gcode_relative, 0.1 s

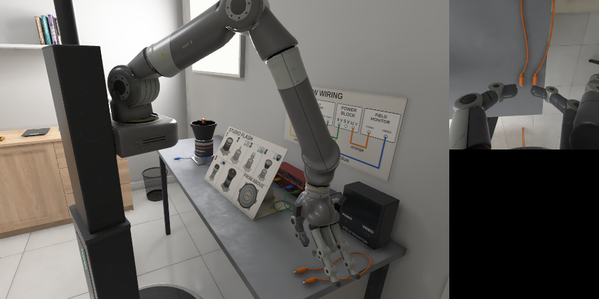R 325 -491 80, -1 -3 -100, -33 -94 3, 23, tips 0 -24 158, 30 124 158, 0 22 161, -30 125 157. Base. Camera -235 -783 579, 61 72 -33, 77 -64 1

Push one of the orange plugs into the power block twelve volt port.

G91 G1 X0.2 Y0.6 Z-8.2 A0.0 B0.0 C0.0 S23.5
